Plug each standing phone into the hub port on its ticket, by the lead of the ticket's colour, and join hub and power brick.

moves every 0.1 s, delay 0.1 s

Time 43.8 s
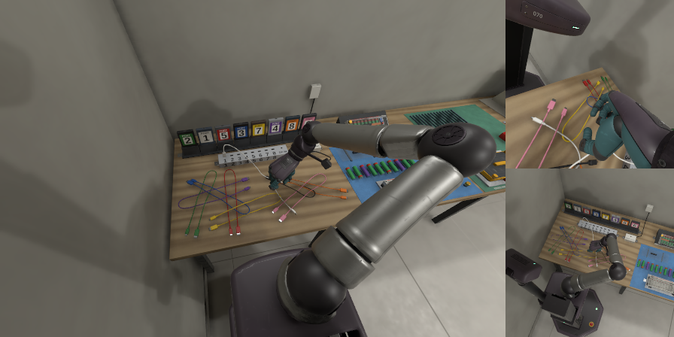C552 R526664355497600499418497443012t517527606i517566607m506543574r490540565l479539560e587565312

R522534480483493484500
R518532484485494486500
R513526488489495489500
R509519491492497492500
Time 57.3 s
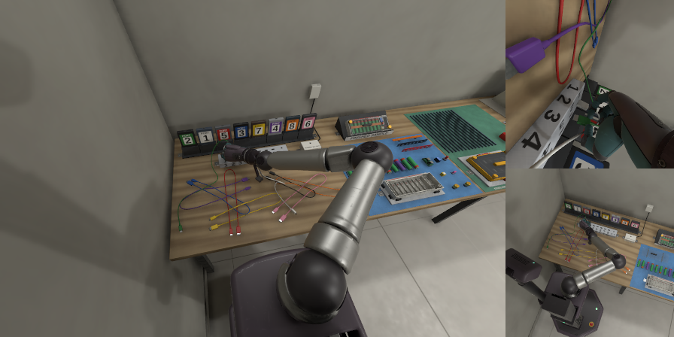C552 R473671413479538590403501477004t518533606i522559609m506545562r490544555l478542551e581608338

R503503498503498513500
R503503498503498511500
R503504499503499508500t501512494i499487492r500500501
R502504500t501511495i499487493
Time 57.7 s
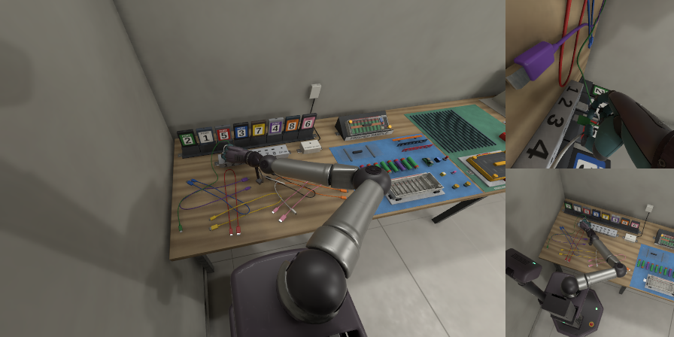C552 R474672413473534590404491475004t518533606i522559609m506545562r490544555l478542551e587628332

R501504500i499488493
R500503499i500487493
hold
hold
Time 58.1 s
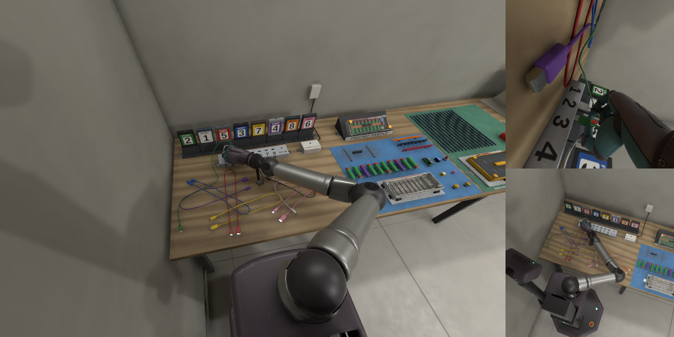C552 R474673413471531591404488474004t517533607i518559609m506545562r490544556l478542551e588639328

hold
hold
R500501500
R499501500t502514493i502485491
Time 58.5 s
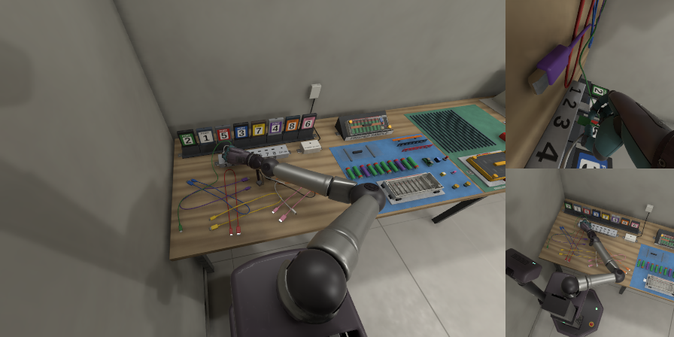C552 R474673413471531591404488474004t517533607i519559609m506545562r490544556l478542551e588639328

R498501501t502516491i503483489
R497501502t502518489i503481487
R496500503t502514492i503484490r500500499l500500499
R497500503i503485491
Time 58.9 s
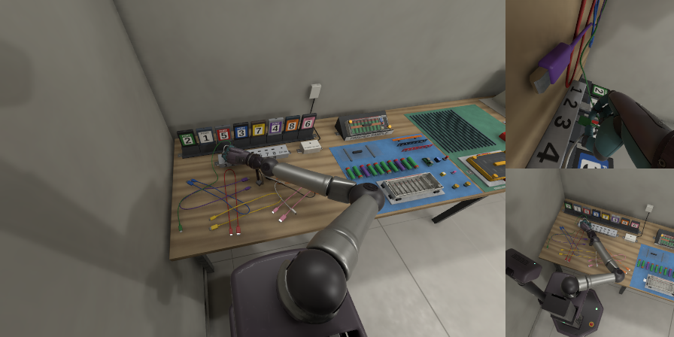C552 R473674414471531591404488474004t517533607i518559609m506545562r490544556l478542551e587639328

Rt502516491i502483489
R501501500t503518490i502481487
R502501499t503520488i503479485l500500501
R502501498t504522486i504477483
